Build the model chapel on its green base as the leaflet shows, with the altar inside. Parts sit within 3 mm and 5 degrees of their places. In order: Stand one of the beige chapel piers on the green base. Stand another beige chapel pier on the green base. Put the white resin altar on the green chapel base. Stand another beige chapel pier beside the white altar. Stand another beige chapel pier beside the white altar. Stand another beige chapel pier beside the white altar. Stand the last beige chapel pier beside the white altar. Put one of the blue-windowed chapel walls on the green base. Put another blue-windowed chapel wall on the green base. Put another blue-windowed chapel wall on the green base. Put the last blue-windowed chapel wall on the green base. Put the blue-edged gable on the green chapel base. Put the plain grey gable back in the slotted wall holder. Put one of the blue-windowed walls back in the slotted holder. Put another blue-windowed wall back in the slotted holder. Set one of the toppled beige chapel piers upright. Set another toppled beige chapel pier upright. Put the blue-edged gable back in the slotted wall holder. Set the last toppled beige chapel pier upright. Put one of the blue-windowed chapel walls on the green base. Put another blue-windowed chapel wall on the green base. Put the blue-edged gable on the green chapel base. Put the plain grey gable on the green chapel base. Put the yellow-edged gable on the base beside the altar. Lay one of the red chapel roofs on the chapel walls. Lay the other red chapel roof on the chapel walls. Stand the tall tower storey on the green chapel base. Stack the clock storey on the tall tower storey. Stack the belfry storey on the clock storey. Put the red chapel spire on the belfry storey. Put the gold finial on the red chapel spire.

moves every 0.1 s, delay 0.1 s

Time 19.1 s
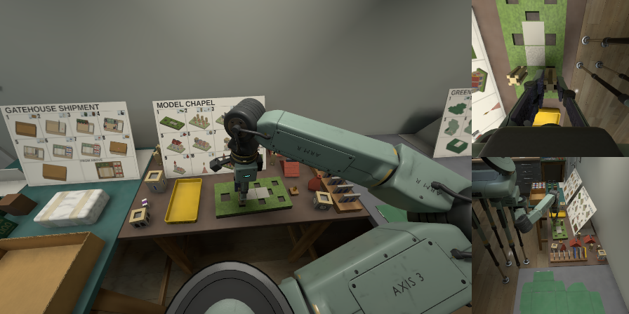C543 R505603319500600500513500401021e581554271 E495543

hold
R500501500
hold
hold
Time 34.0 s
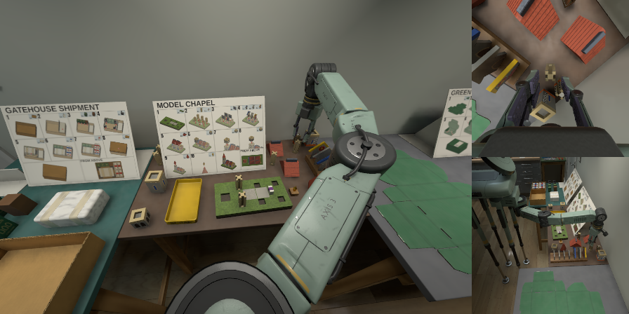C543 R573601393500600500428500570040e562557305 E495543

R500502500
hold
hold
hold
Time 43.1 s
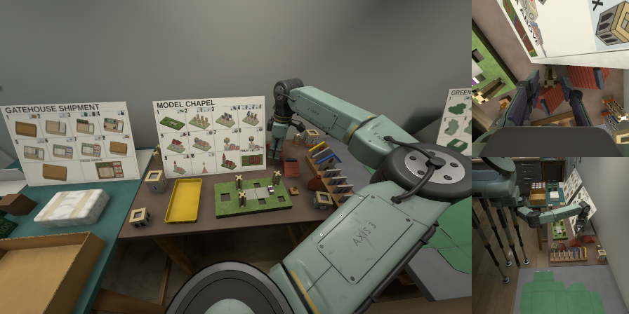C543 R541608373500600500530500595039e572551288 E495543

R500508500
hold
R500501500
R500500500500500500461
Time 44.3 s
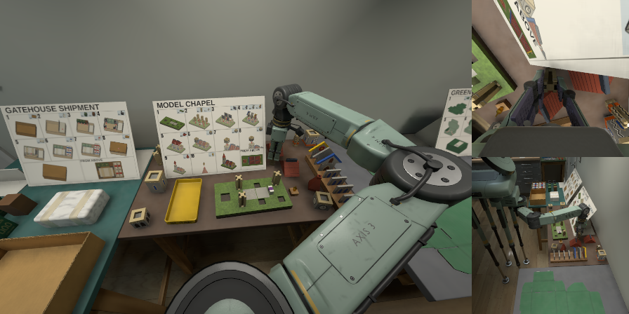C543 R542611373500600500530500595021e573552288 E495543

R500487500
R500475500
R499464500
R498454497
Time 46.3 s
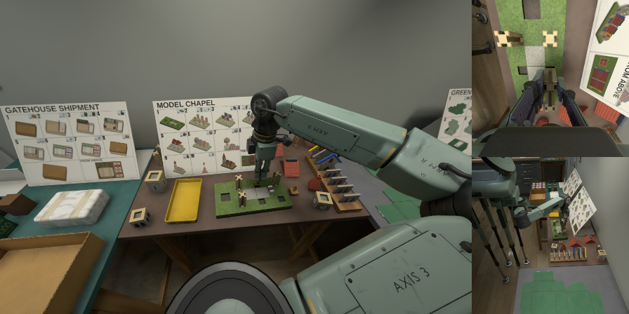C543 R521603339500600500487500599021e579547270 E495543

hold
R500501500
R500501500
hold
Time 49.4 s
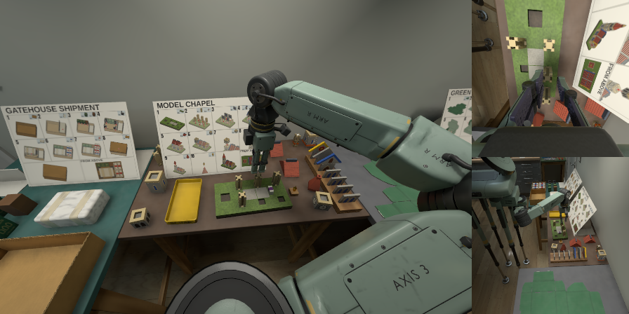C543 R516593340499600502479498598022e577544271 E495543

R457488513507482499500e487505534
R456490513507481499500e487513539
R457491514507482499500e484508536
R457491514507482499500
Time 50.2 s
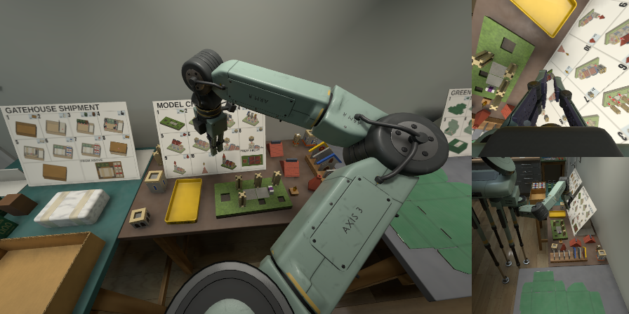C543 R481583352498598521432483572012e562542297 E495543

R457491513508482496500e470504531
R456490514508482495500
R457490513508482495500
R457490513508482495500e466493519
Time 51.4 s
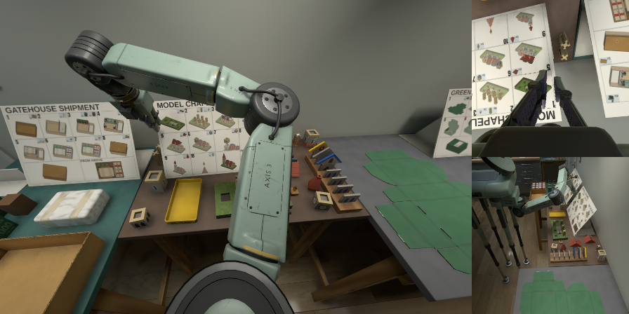C543 R428571368496587548400495502012e518540324 E495543

R484496505504494497500
R490497503503496499500
R494498502502497499500
R497499502
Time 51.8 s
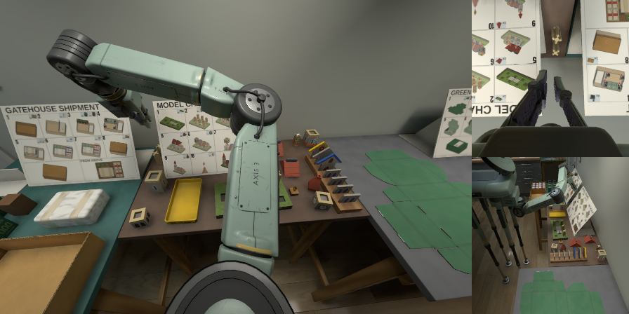C543 R421570370496585552400499493012e510541326 E495543

R498499501
hold
hold
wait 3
R499505504
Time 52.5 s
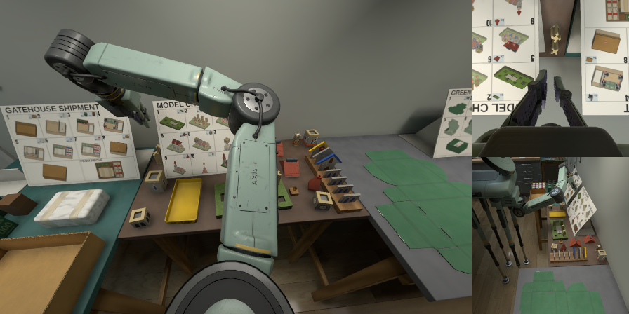C543 R420569370496585553400500492012e509541326 E495543

R498511508
R497518512
R497521514
R497522515
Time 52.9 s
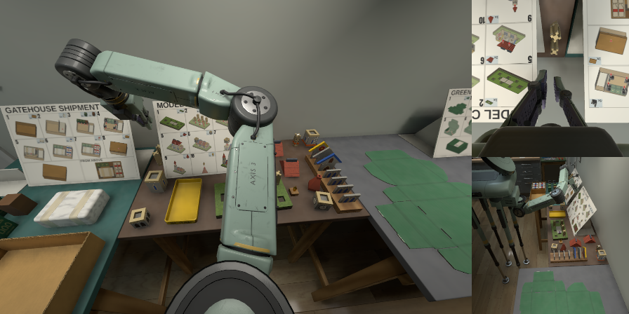C543 R419574374496585553400500492012e509543327 E495543

R498520515
R502514510
R507507505
R510501502
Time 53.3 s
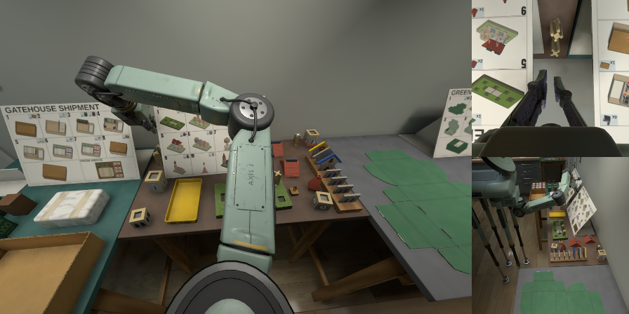C543 R419582379496585552400500493012e508547328 E495543

R511500501
R510500501
R511500501
R510500501
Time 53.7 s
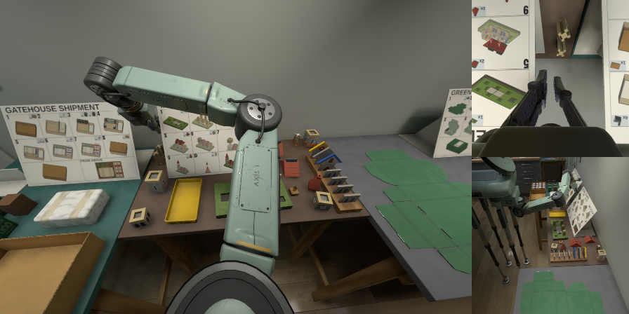C543 R424582379496585553400500492012e512547328 E495543

R509499501
R503498499
R497494496
R496486490
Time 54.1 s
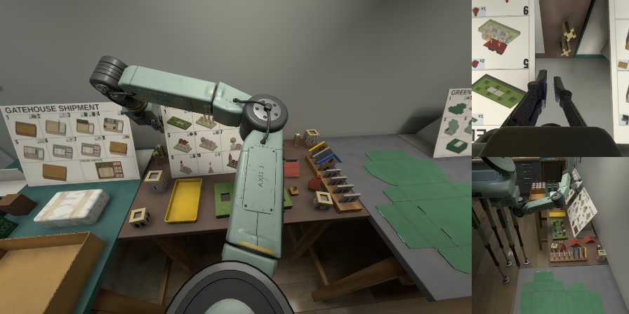C543 R426581379496585553400500492012e515547327 E495543

R498478486
R500476485
R500480487
R500486491
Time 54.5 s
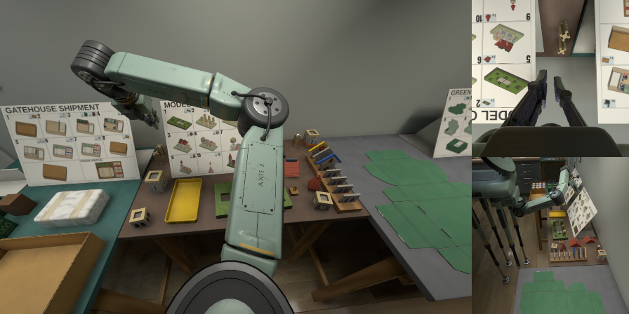C543 R425573374496585553400500492012e514543326 E495543

R500491494
R500494497
R500496498
R500498499
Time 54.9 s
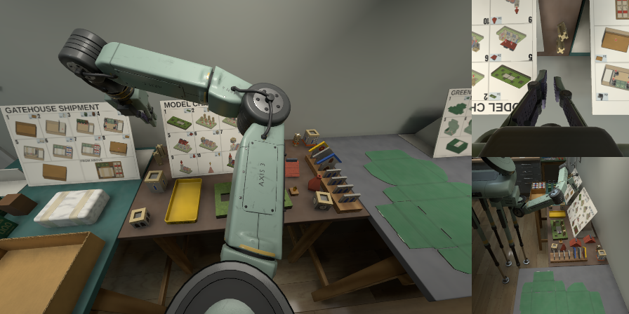C543 R425569372496585553400500492012e514541325 E495543

R500499499
hold
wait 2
R500500499500497500528
R500500498500495499500
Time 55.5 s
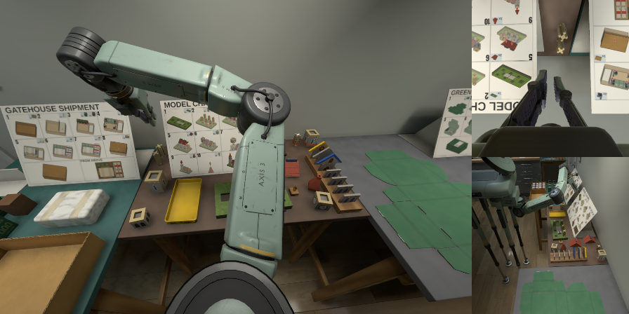C543 R425569371496585553400500492012e514540325 E495543

R500501496499491499500
R500502494498486498500
R501502493497483498500e511512503
R500502491497481498500
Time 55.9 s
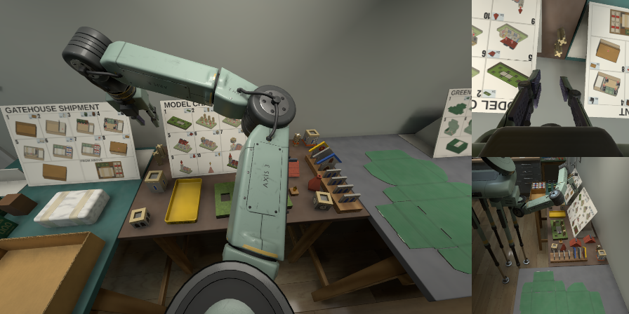C543 R425569369490586550403502476039e517542325 E495543

R500503491497480498500
R500503491496480498500
R500503491496480499500
R499502491496481499500
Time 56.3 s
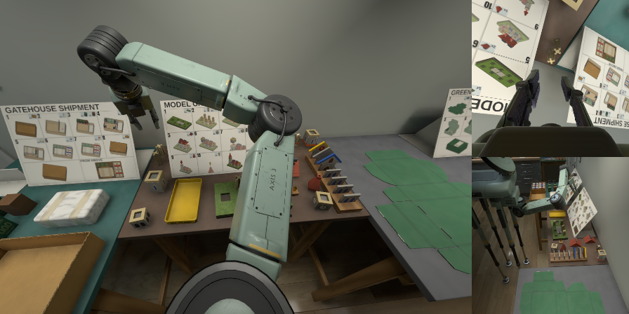C543 R425570365479589541414502450040e521547326 E495543

R499502491496481499500
R499502490496480499500
R499503491497480498500
R499503492498481497500
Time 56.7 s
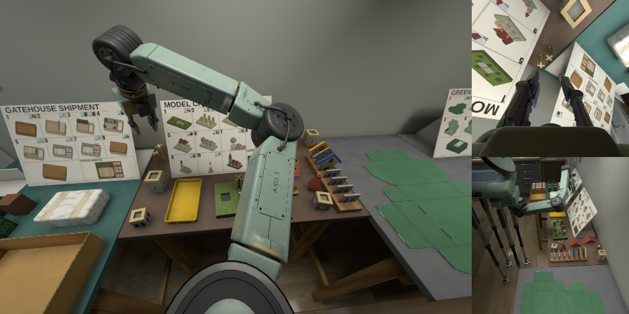C543 R425571362470591529431501427040e524552327 E495543

R499502495499489498500
R500501498500496499500
hold
hold
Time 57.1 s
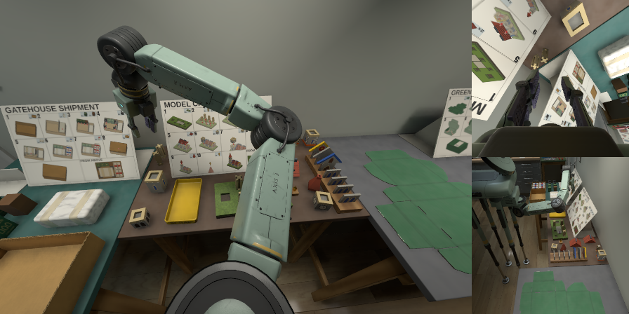C543 R425571360469592524442502419040e524554327 E495543

R500501497499492498500
R499502493499484497500
R498502491499480497500
R498502490499480497500
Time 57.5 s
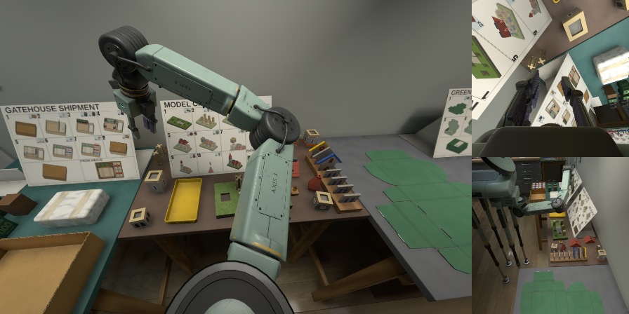C543 R424572358468593519454502411040e523555328 E495543

R498502490499480496500
R498503490498480496500
R497504490497480496500
R498504492498480497500e493501502
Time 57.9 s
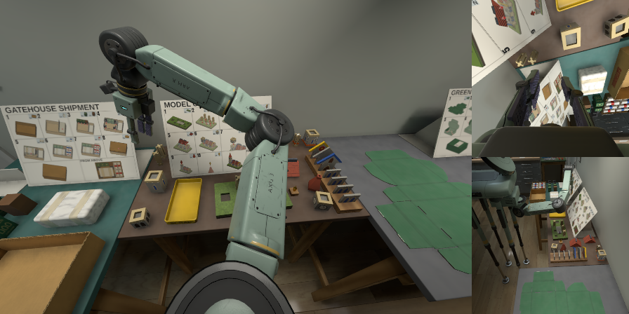C543 R424573354469595507482502402040e521557329 E495543

R498503494499480497500e494494500
R499501496501480497500e493494500
R499501497501481497500e492497501
R499502497502481497500e493494500
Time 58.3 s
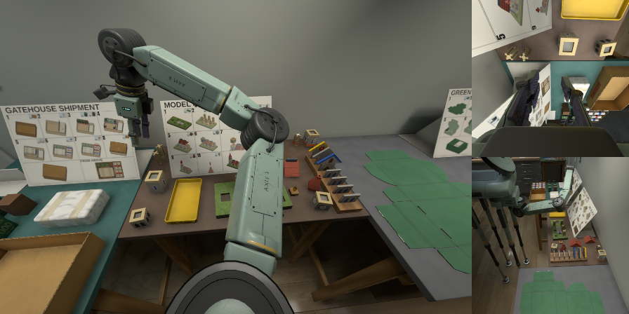C543 R423574352473596499510502401040e518556330 E495543

R499502498502480496500e493488498
R500501498502480496500
R500501499501480496500
R500501499501481497500
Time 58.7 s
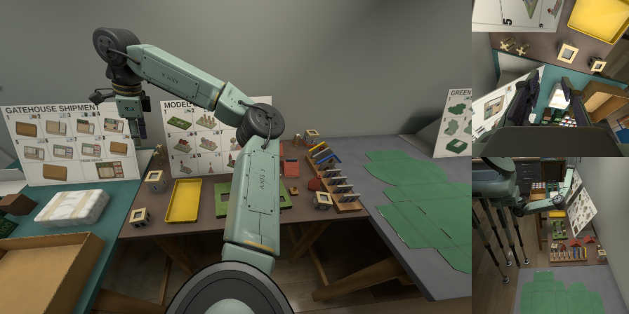C543 R423575351479598494538503408040e515553330 E495543

R499501499501480496500e490490498
R499501500501481496500e491486496
R499501501502481497500
R499503502502481498500
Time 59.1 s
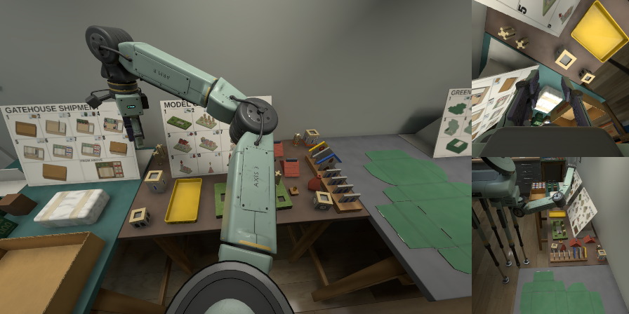C543 R422575351486599490563501422040e510550329 E495543

R499503503503480499500
R499503505504480499500
R498503507504481499500e494498500
R498503509504481499500e495490497
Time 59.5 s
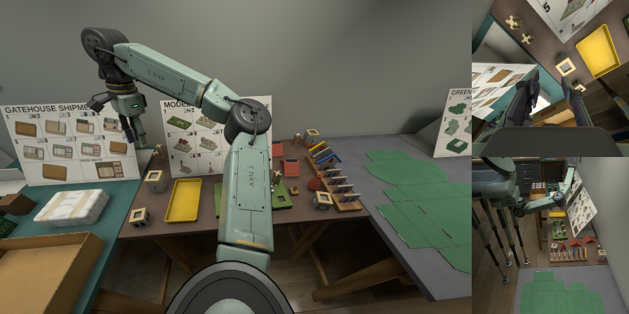C543 R422576352491599492582503443040e507551330 E495543

R499503510504480499500e494491498
R499503509504480499500e493497500
R499503509503480498500
R499502509504480498500
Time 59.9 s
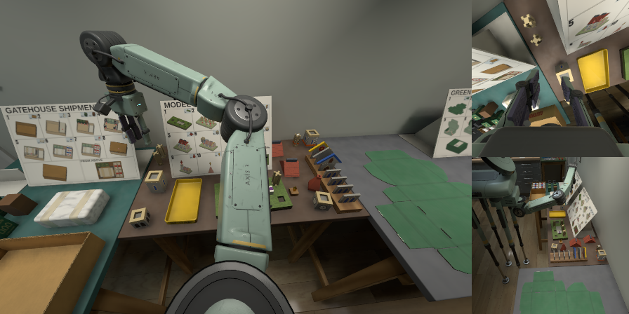C543 R421578356495600494595503469040e504548329 E495543

R499502509504481498500
R499503509504482498500
R498504513503484498500
R497505517502489498500
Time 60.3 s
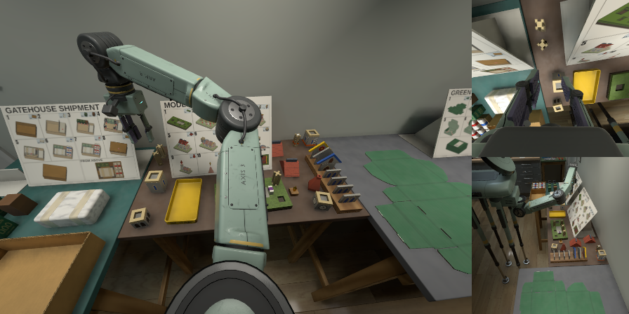C543 R421579360499600499600501496040e501549330 E495543

R494508523501495499500
R492511529501498500500
R492513533
R492512533
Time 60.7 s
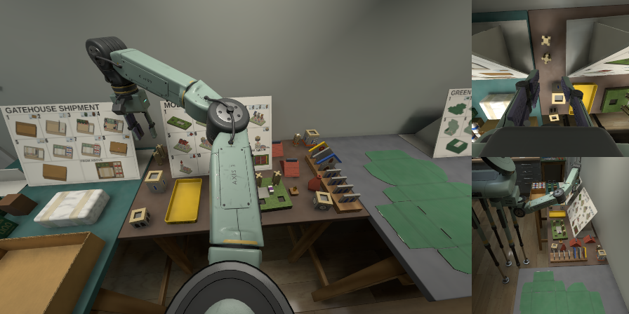C543 R419582370500600499600500504040e495551330 E495543

R492512533
R492513532
R494520524
R496526514
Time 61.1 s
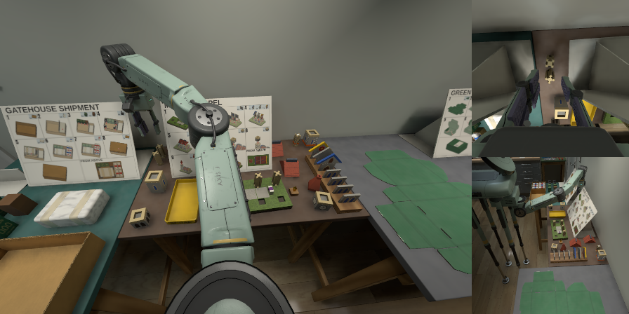C543 R416588383500600499600500504040e484553330 E495543

R498529506
R499525502
R500518500
R500512500
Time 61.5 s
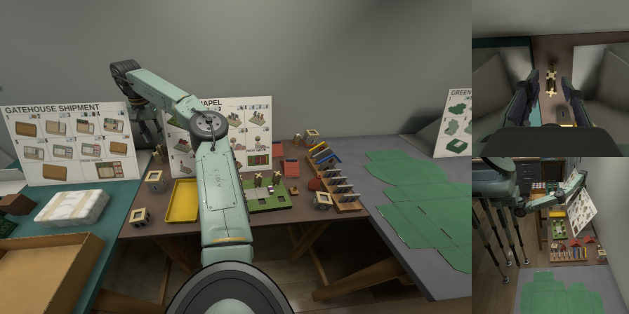C543 R415598386500600500600500504040e483558331 E495543

R500507500
R500504500
R501502500
hold
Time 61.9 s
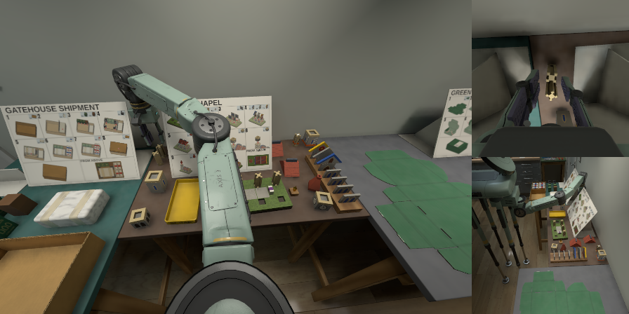C543 R415601386500600500600500503040e485560332 E495543

R500501500
hold
hold
hold
R500501500500502500500
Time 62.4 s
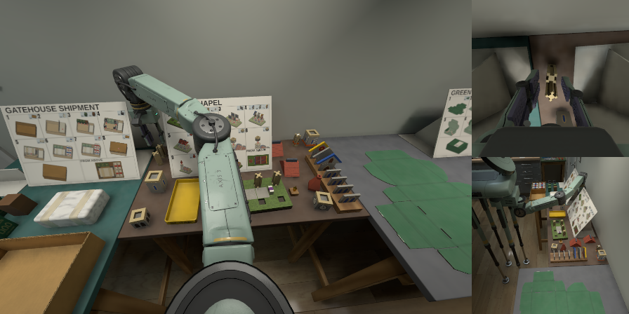C543 R415602386500600500600500503040e485560332 E495543

R500504500500505500500
R501509499500508500500
R501513499500508500500
R500518499500506500500
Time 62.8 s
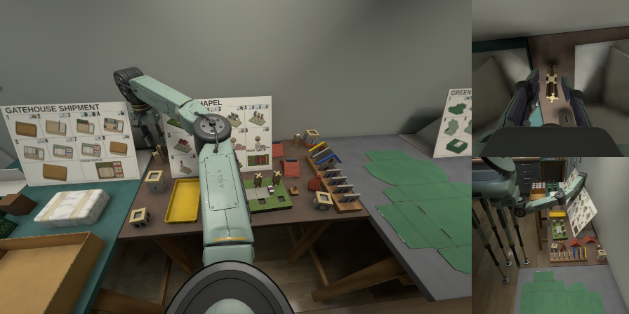C543 R415604386500600500600500497040e486561332 E495543

R500521499
R500516499
R500508500
R500502500
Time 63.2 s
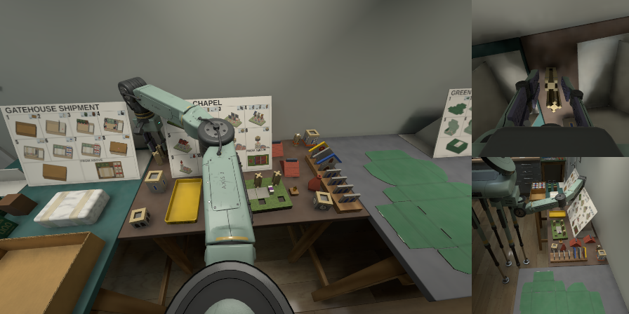C543 R415611385500600500600500492040e488565333 E495543

hold
R500500500500500500460
R500500500
hold
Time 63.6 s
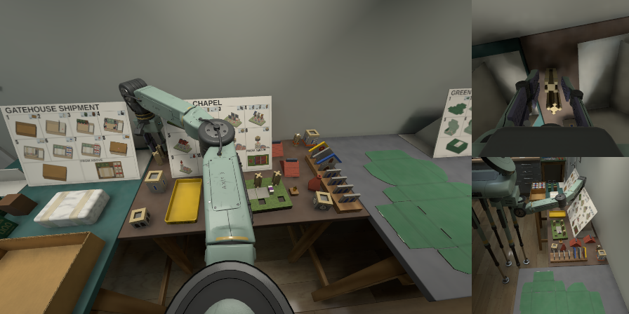C543 R415612385500600500600500492040e488565333 E495543

hold
hold
hold
hold
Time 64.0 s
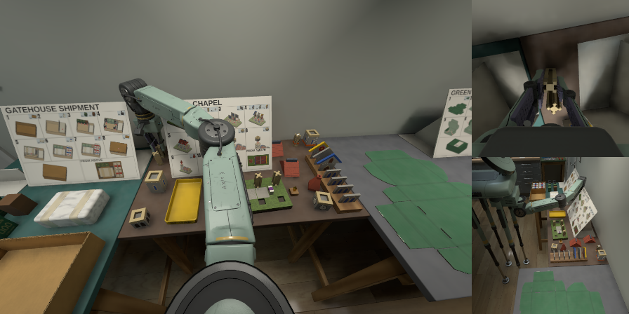C543 R415612385500600500600500492022e488565333 E495543

hold
hold
hold
R500494500
R500488500
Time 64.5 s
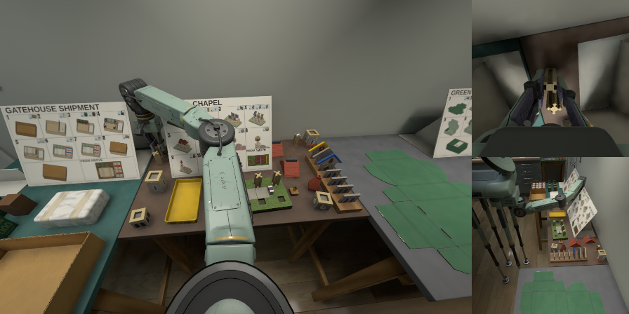C543 R415611385500600500600500492021e488565333 E495543

R500482500
R500479500
R500477500
R500475500
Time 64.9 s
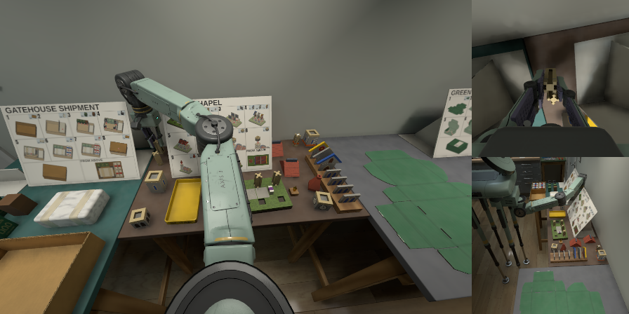C543 R415604385500600500600500492021e486562333 E495543

R500470500
R500467498
R502469492
R504475484
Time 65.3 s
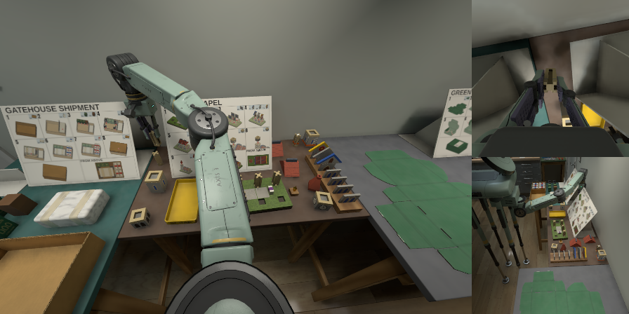C543 R415592385500600500600500492021e484556331 E495543

R506480475
R508485470
R509488467
R509488468
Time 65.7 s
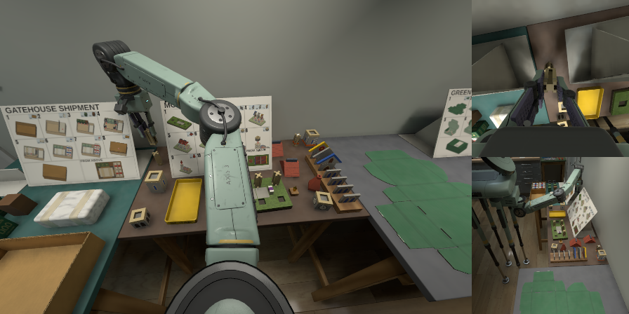C543 R418584374500600501600500492021e491551330 E495543

R508487467
R509486469
R516485475499504500500
R525487482499509500500
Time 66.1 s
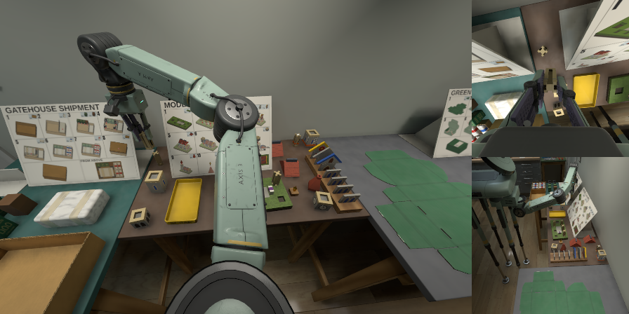C543 R421578361500600501600500491021e500548329 E495543

R538494484499515500500
R548502482499518500500
R553506481499519500500
R554507481499520500500
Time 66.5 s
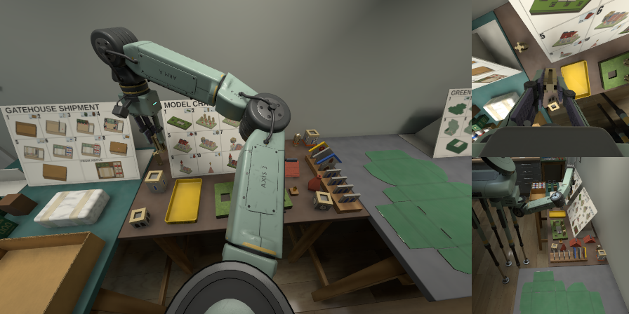C543 R438577354499600501596501471021e516546327 E495543

R554508480499521499500
R554508480498521499500
R554507481498521500500
R554507481499521500500e551499466
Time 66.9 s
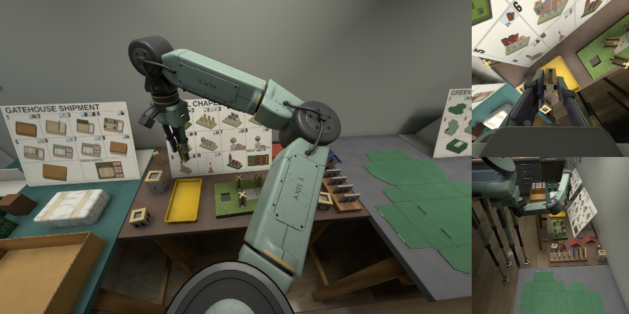C543 R460580345500600501583501444021e538548319 E495543

R554507480499521500500e549492458
R554507480499521499500e546494456
R554507481499521500500e543501456
R553507481499520500500
